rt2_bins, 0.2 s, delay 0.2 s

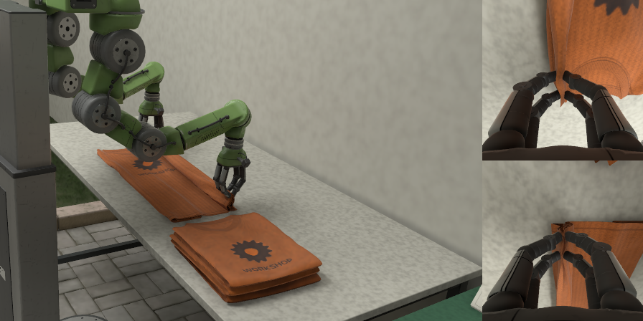R 459 -233 61, -4 0 -100, -99 10 4, 0, tips 18 -6 147, 18 10 147, -18 7 147, -18 -10 147. L 525 357 62, -3 0 -100, -99 11 3, 0, tips 19 5 147, 18 -12 147, -18 -8 147, -18 9 147. Base. Camera -629 -1525 775, 62 71 -34, 77 -63 8

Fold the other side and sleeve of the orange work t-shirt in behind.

0 137 127 120 129 136 128 255 128 128 128 128 128 128 128 128 128 128 128 128 138 127 121 129 137 128 255 128 128 128 128 128 128 128 128 128 128 128 128 128 128 128
